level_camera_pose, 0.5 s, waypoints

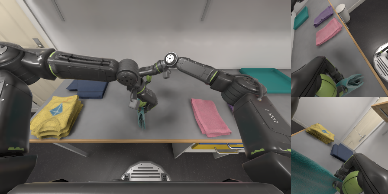R -29 395 444, -29 96 0, -95 -29 14, 3, tips 15 30 124, 21 49 125, 3 49 126, -13 47 122, -27 49 110. L -7 394 258, -27 96 1, -95 -27 -14, 5, tips 16 -26 124, 21 -45 124, 5 -46 125, -13 -47 122, -28 -49 110. Base. Head 0 49. Camera 1356, 0 75 66, 100 0 0
R493599361471596500405471514003t500500500i500500500m500500500r500500500l500500500 L498599314473596501405473486005t500500500i500500500m500500500r500500500l500500500 B500500500 E500500

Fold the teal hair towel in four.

R492598358449586500415449514000t506544477i496475486m502485491 L498598311450587500414451485000t505455478i496522487m501511493l500499500
